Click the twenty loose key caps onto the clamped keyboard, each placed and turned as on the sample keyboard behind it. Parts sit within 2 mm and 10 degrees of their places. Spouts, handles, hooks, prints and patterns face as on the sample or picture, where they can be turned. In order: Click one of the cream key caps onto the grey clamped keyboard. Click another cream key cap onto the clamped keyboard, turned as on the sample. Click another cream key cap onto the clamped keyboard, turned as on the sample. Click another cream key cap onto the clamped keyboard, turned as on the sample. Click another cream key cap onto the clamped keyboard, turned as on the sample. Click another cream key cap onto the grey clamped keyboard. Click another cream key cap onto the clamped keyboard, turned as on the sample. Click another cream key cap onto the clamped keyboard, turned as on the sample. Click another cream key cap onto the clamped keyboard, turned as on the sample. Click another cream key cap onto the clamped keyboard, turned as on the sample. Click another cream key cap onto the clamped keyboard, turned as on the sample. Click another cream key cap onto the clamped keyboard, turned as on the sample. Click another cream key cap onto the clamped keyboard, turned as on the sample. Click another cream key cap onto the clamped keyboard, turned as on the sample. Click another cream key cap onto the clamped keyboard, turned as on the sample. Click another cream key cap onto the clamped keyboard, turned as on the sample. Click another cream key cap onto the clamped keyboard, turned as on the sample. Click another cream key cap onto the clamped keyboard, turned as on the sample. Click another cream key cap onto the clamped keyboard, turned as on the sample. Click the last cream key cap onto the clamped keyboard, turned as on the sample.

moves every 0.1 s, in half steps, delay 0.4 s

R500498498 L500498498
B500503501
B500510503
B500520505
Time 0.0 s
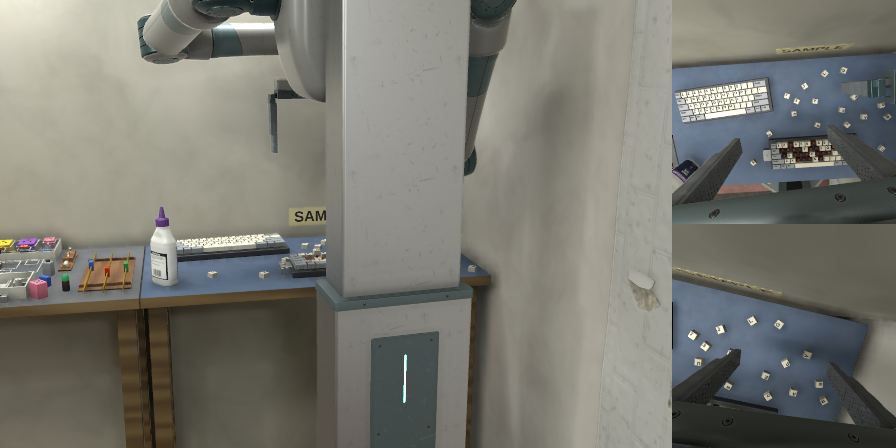C514 R529607749500600500596500528128e564568676 L479571720500600500596500528128e407503676

B500530508
B500540510
B500549513
B499556515
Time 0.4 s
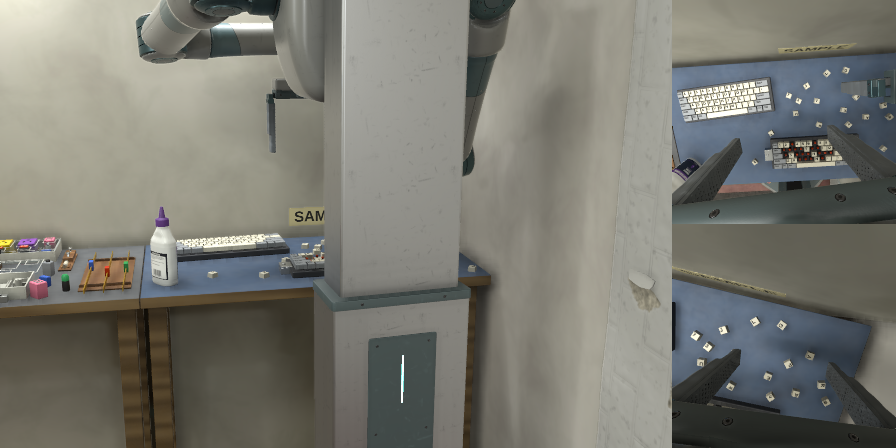C514 R525608748500600500596501529128e559568675 L476571719499600500596501529128e402503674

B499560516
B499564517
B500568518
B499569518
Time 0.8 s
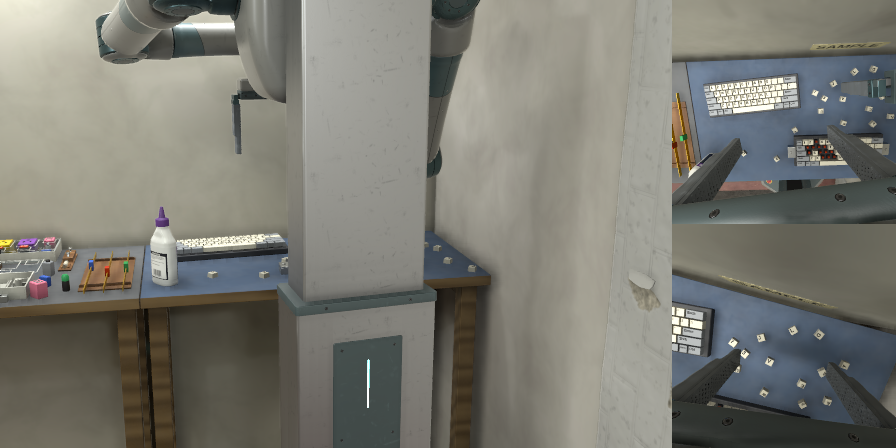C514 R498607742500600500595500532128e537568671 L450571711500600500595500532128e379503664

B499569518
L498498496 B499567518
B500564518
B499559516
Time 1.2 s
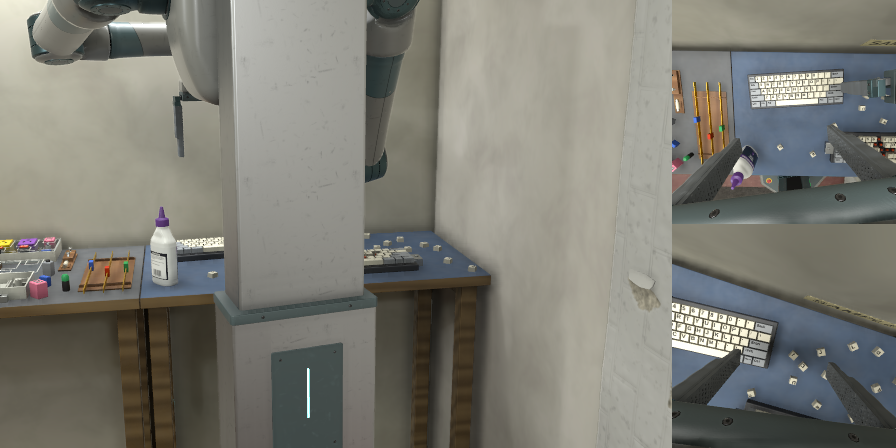C514 R468607734500600500593500537128e513568666 L421571701500600500593500537128e356503653

B499553514
B500545512
B500537510
B500528508
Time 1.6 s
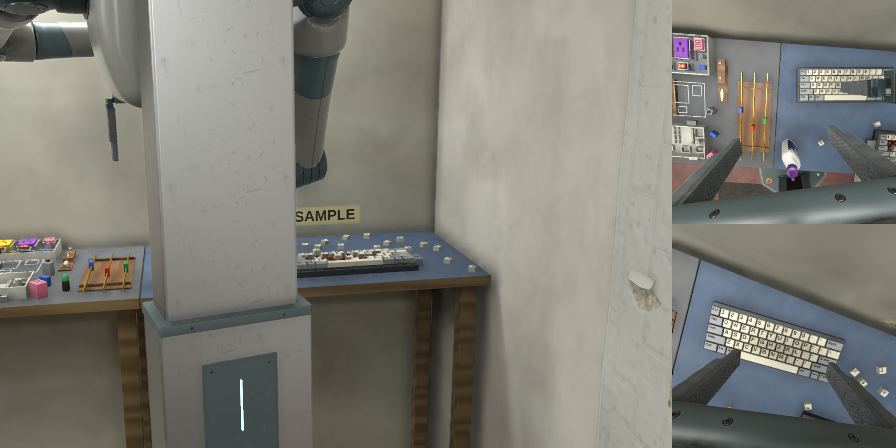C514 R432607722500600500591500542128e481568657 L387571687500600500591500542128e325503635

B500518505
hold
hold
hold
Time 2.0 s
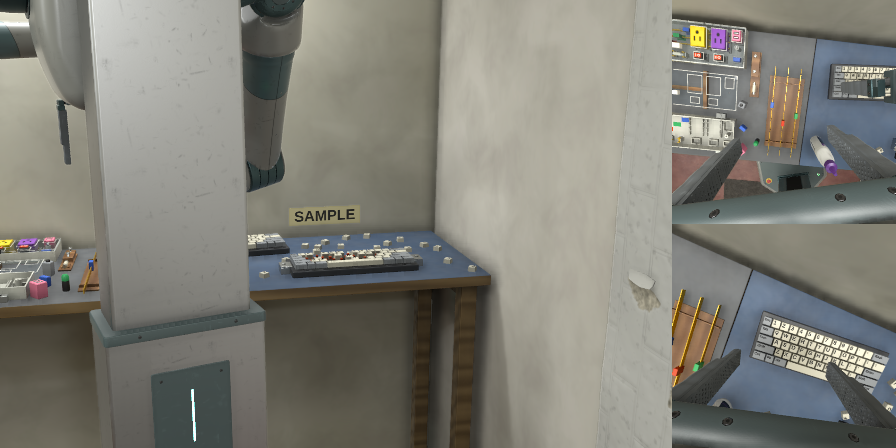C514 R408607713501600500589500545128e456568648 L364571676500600500589500545128e301503620

hold
hold
hold
hold
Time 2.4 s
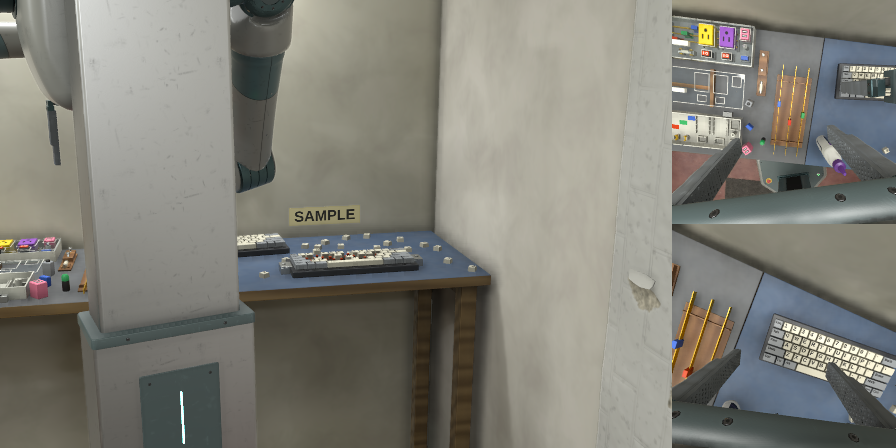C514 R407607713500600500589500545128e454568648 L363571676500600500589500545128e299503619

hold
hold
hold
R500498502
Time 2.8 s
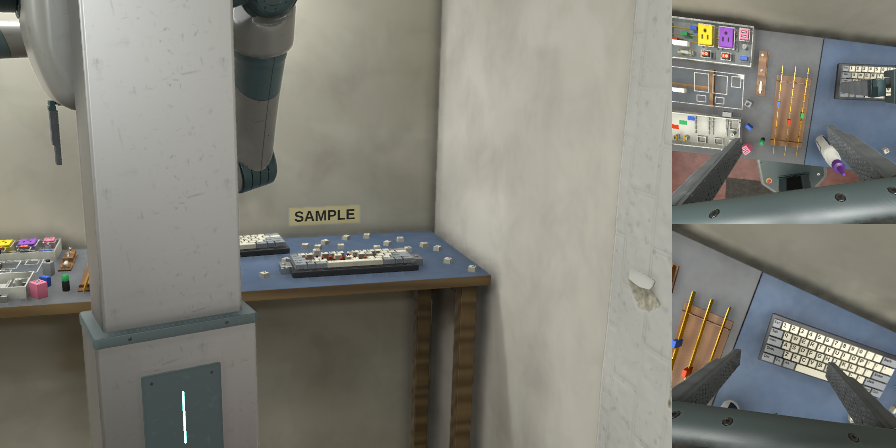C514 R407607713500600500589500545128e454568648 L363571675500600500589500545128e299503619

R500502512504502500500e510492514
R502506528508506500500e528486526
R508514544512510502500e548478540
R514520558514516504500e564470550
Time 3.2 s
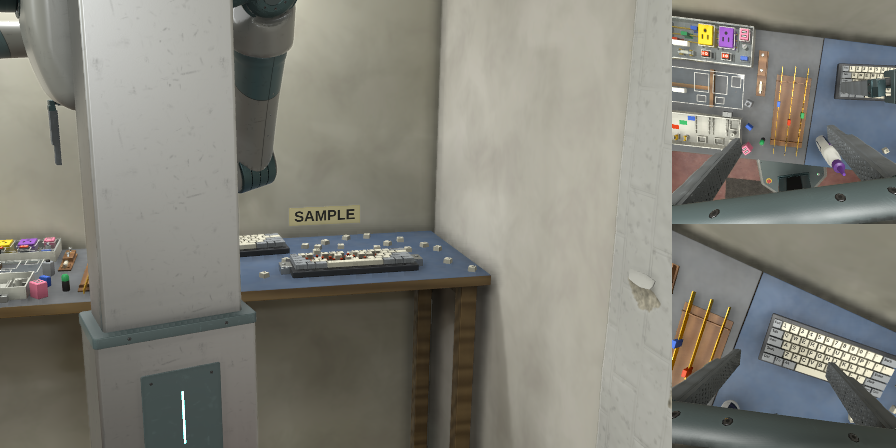C514 R407607713500600500589500545128e454568648 L363571676500600500589500545128e299503619

R524528566516520504500e578462556
R536536566514524506500e586458556
R548540562512526506500e590454552
R558538556510528508500e586452548
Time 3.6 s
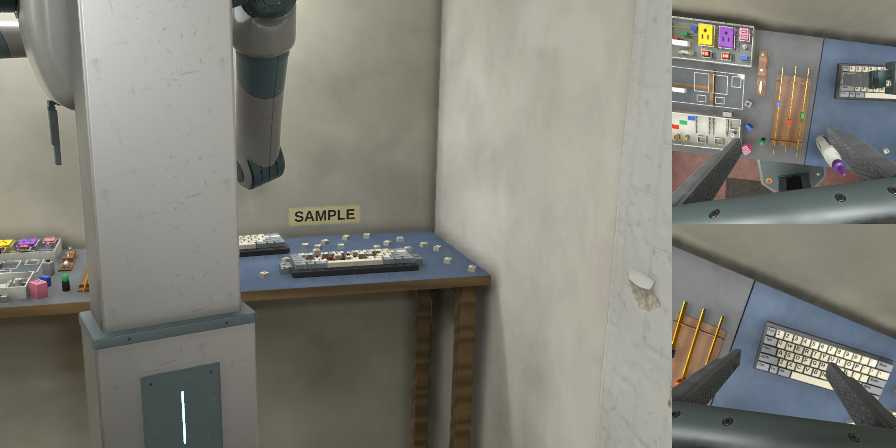C514 R407609718500600504591498542128e458566651 L363571675500600500589500545128e299503619

R562536546508528506500e578454540
R558528538504526506500e564458532
R546522524502520504500e542472520
R528510514502512504500e524482512
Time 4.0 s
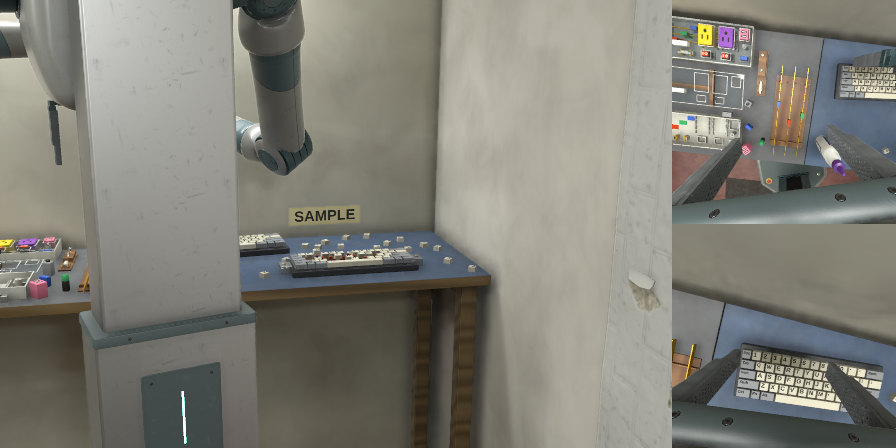C514 R413616729499599512596497529128e472560660 L363571676500600500589500545128e299503619

hold
hold
hold
hold
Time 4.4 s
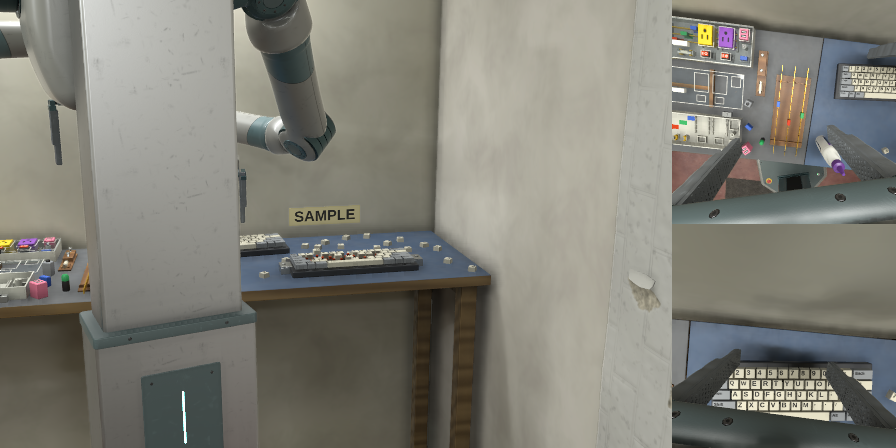C514 R423621736498599515599500514128e486553666 L363571676500600500589500545128e299503619

hold
R500496496
R498494494
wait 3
R514498496498490500460
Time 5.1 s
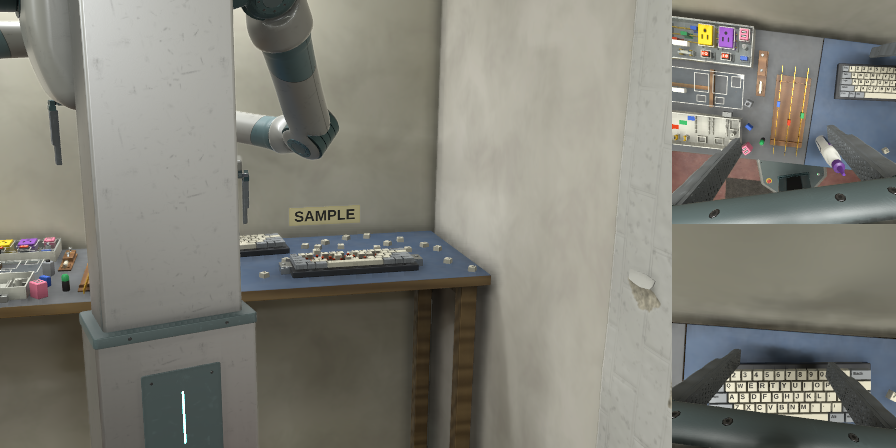C514 R424621736498599516599500513128e487552666 L363571676500600500589500545128e299503619

R534498496498478498460
R574498492494454498460
R608496490492434496460
R634496488490418496460
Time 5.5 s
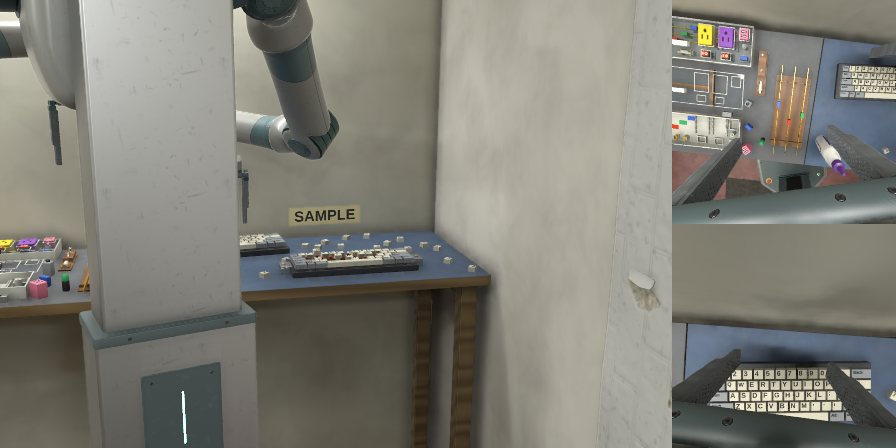C514 R423621736498599516599500514128e487552666 L363571676500600500589500545128e299503619

R644498486490410494478
R648500486490408492500
R646504486492406492500
R644512486492408490500
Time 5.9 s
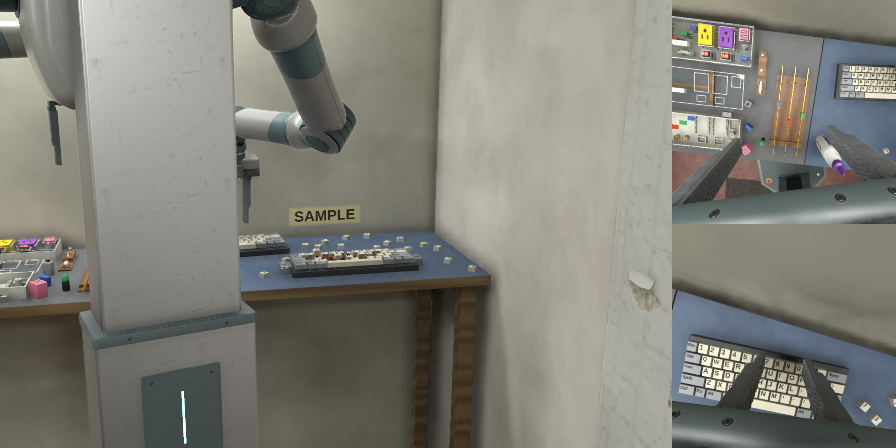C514 R436621735496599511591499540044e496549666 L363571676500600500589500545128e299503619

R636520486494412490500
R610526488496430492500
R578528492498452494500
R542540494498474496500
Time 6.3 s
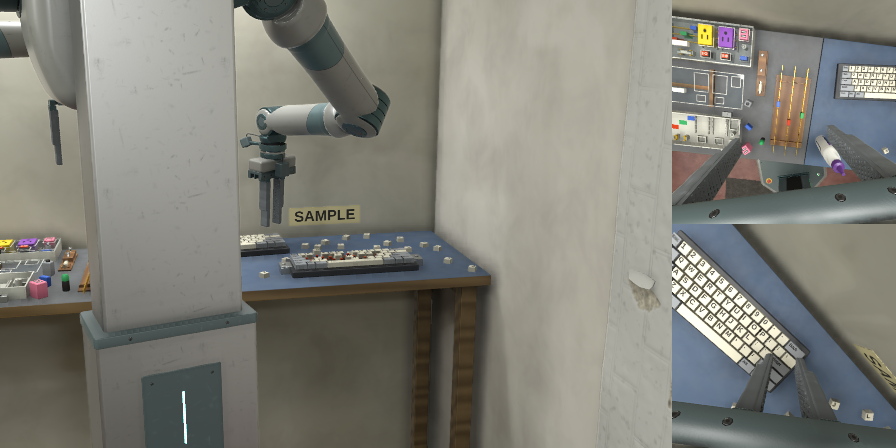C514 R461621733496600504557499582033e514541664 L363571676500600500589500545128e299503619

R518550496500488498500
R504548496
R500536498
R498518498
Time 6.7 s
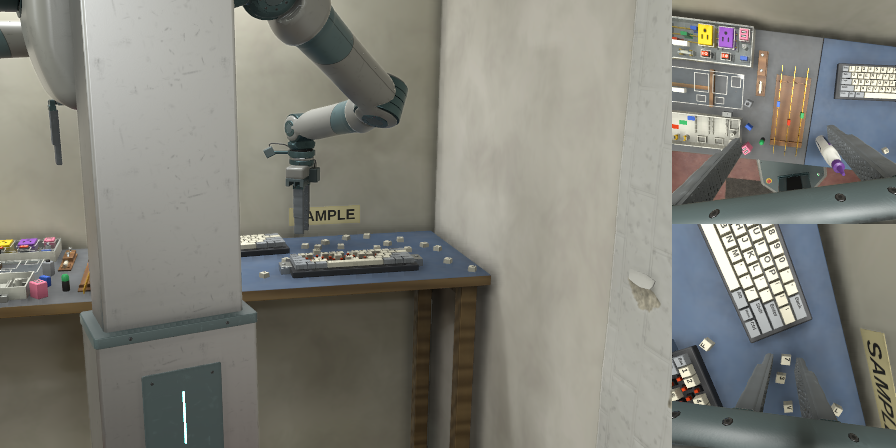C514 R479626732499600500522500598033e524535662 L363571676500600500589500545128e299503619

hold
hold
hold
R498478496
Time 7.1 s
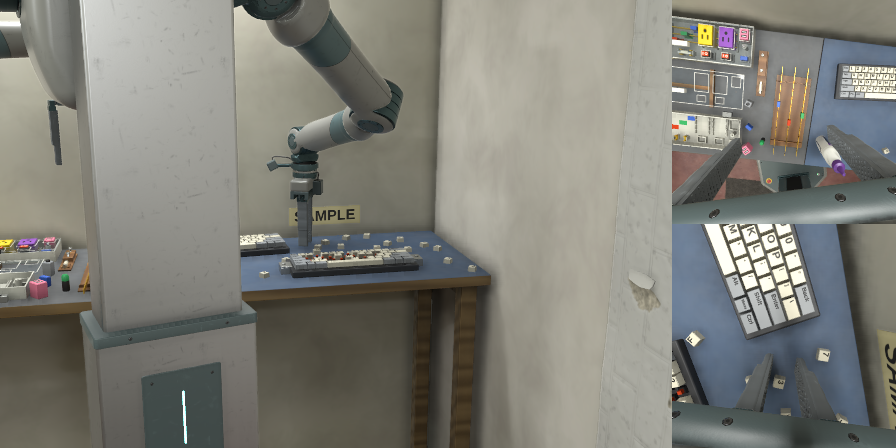C514 R481634731500600500519500598033e522538662 L363571676500600500589500545128e299503619

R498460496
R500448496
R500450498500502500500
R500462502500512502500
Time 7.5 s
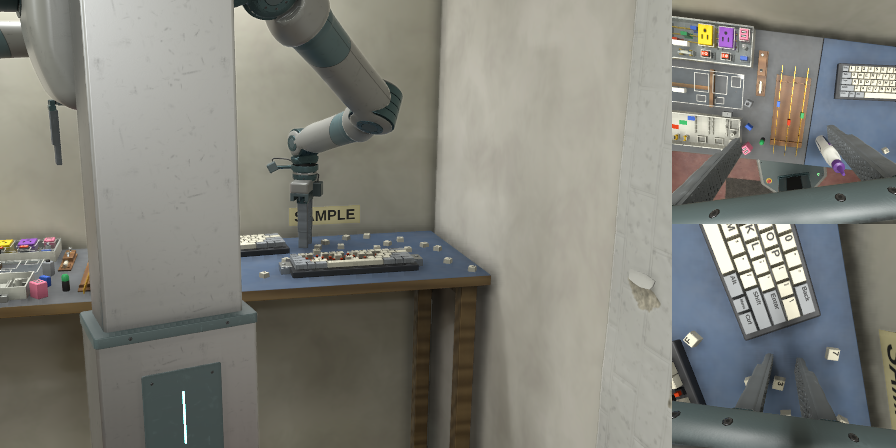C514 R480635731500600500519500598033e521539662 L363571676500600500589500545128e299503619

R498474510502528506500
R498486520504556510500
R496492530508582516500
R494494538512602518500
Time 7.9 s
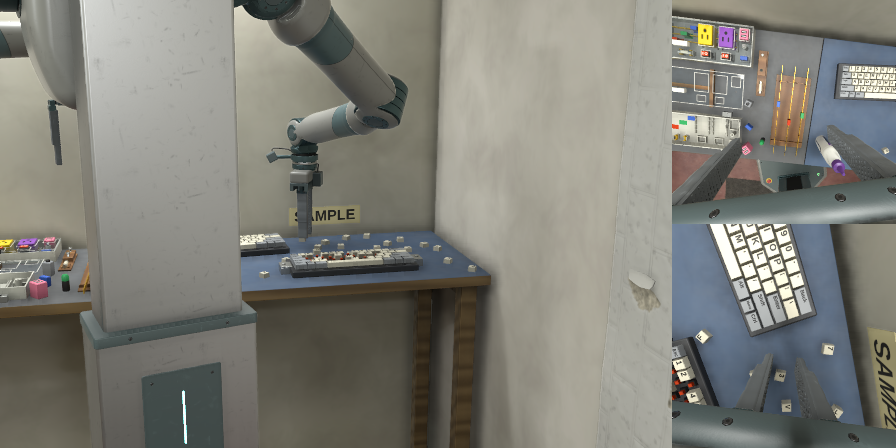C514 R480627731500600500521500598033e525535662 L363571676500600500589500545128e299503619

R494496542516612518500
R494498544518616516500
R494500544522616512500
R494502544522614508500
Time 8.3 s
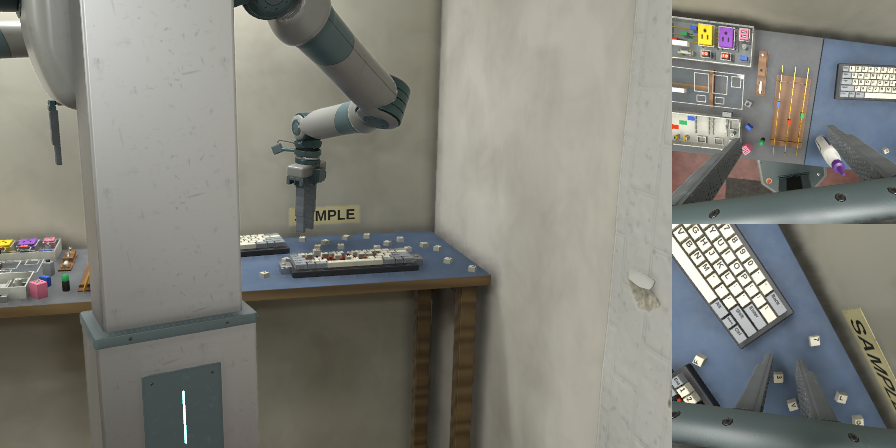C514 R480625735494600504552500586033e525536661 L363571676500600500589500545128e299503619

R494504542524608506500
R494506532520586502500
R498508522514560500500e464526502
R500522512508534500500
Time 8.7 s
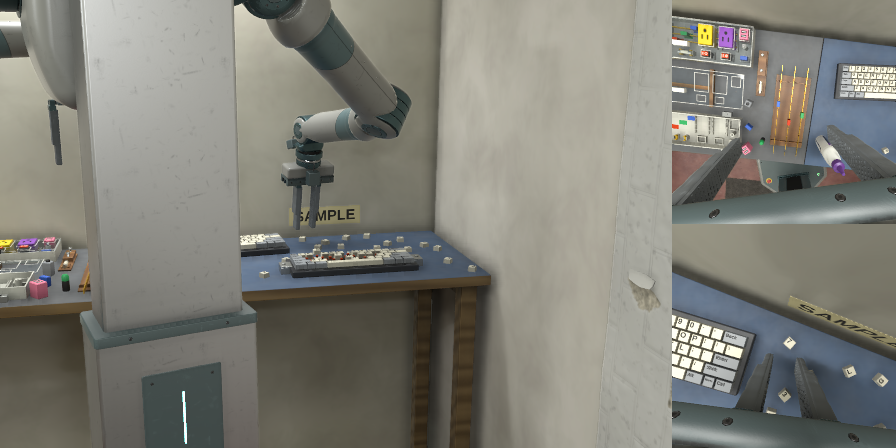C514 R479625744495598522596499527033e524542657 L363571676500600500589500545128e299503619

R500538504
R500544498
R500534496
R498518496
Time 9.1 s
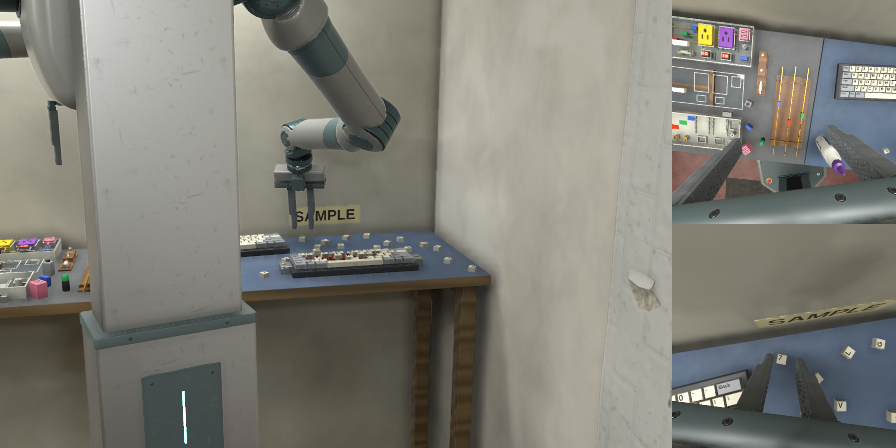C514 R479628749505595530599500485033e518547656 L363571676500600500589500545128e299503619

hold
R500500498
R500498498
hold
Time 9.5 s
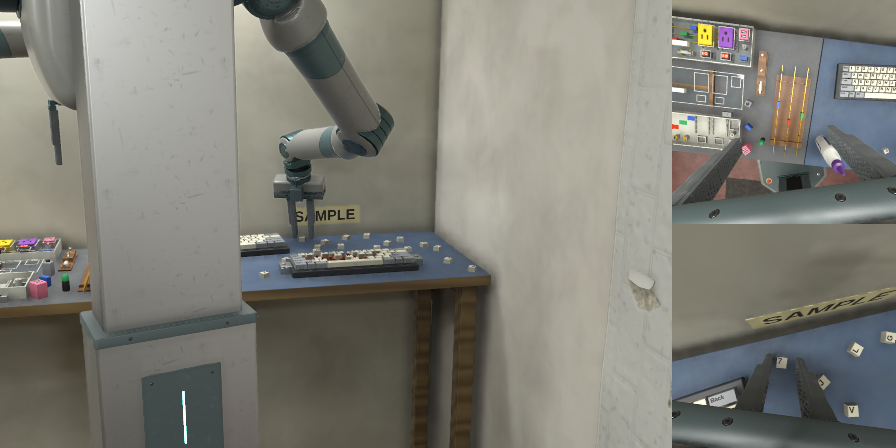C514 R479634749505595531599500483033e515550655 L363571676500600500589500545128e299503619

hold
R498496498500500500478
hold
hold
hold
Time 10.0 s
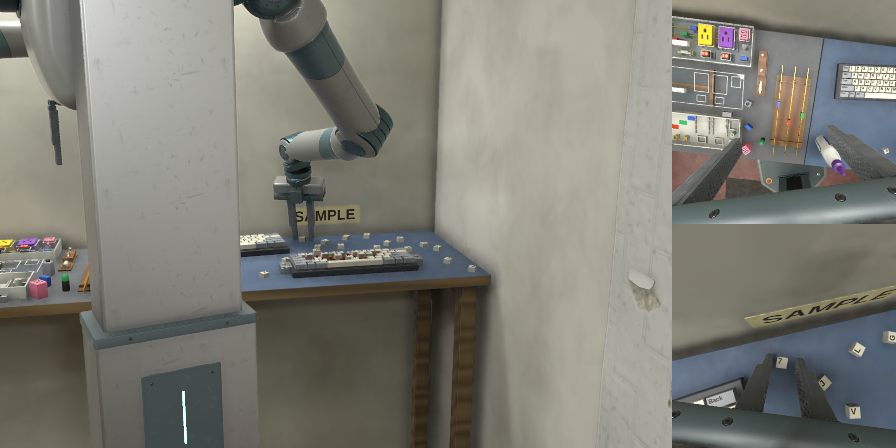C514 R479635749505595531599500483033e515550655 L363571676500600500589500545128e299503619

hold
R500498496500500500493
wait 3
R500476498
R502454496
R508436486502498500500
R518434466502494500500
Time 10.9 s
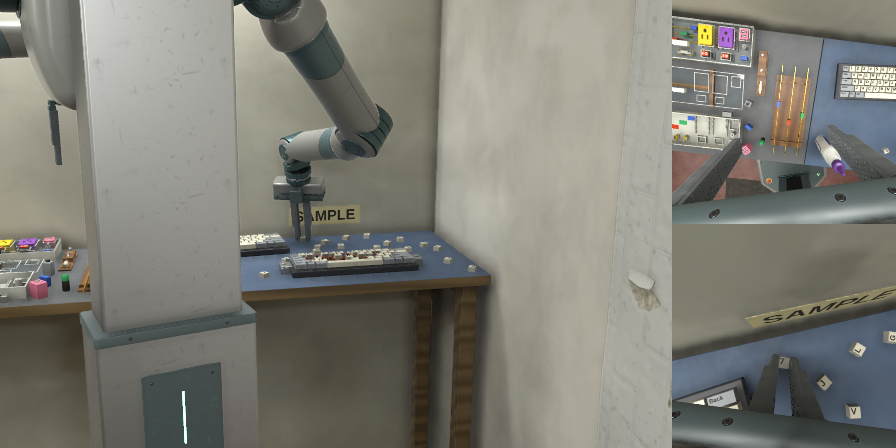C514 R479635749505595531599500483016e515550656 L363571676500600500589500545128e299503619

R536446432500486500500
R554458400500480500500
R568474376498474500500
R572484364498472500500e630420426
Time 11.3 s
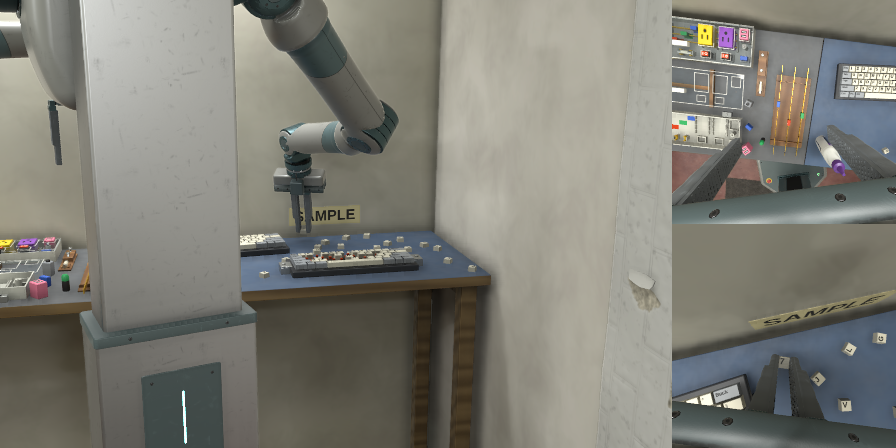C514 R480626748505595531599500484016e521547654 L363571676500600500589500545128e299503619

R574492360498472500500
R574496360498472500500
R570500366498474500500
R566502374498474500500e576372470
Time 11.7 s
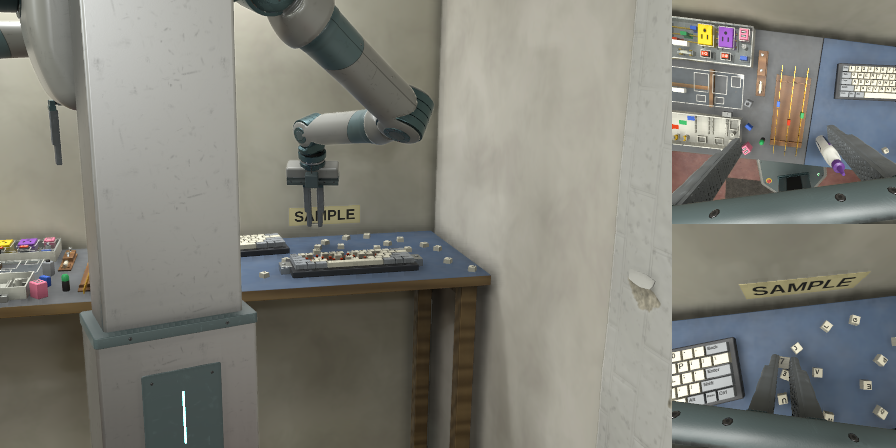C514 R489621732502595532600500495016e536541646 L363571676500600500589500545128e299503619

R552502396498480500500e552386490
R538500424498484500500
R520500454
R510500478
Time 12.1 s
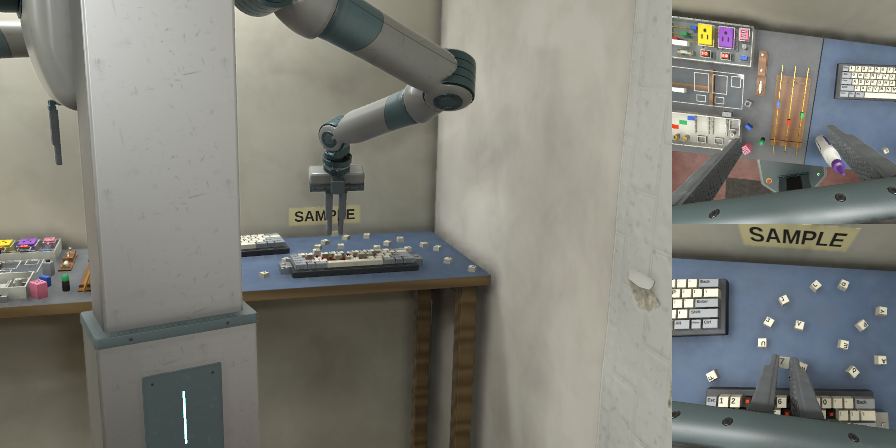C514 R501621710497595532599499511016e556523634 L363571676500600500589500545128e299503619

hold
hold
hold
hold
